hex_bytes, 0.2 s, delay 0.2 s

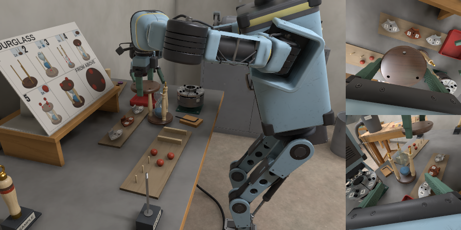R -98 428 1114, 36 47 -80, -91 0 -41, 110. L -98 368 915, 0 100 0, 23 0 97, 108. Base. Camera 559, 0 47 88, 100 -1 0

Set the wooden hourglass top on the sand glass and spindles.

80080080080080080000D8008008008008008001BF800800800
